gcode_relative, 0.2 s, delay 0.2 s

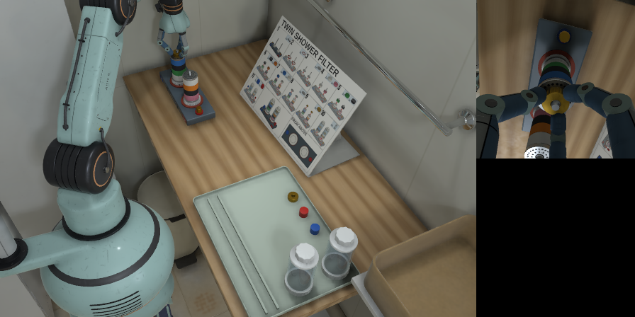R 488 -338 1004, 0 1 -100, -18 -98 -1, 23, tips 0 -20 146, 18 7 146, -15 12 145. Base. Camera -811 -107 1950, 63 -22 -75, -32 -95 1

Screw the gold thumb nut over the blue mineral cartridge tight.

G91 G1 X-0.1 Y0.3 Z-0.1 A0.1 B0.0 C-12.2 S8.3
M100 (index) -1.5 1.5 -0.6
M100 (middle) -1.0 -0.8 -0.4
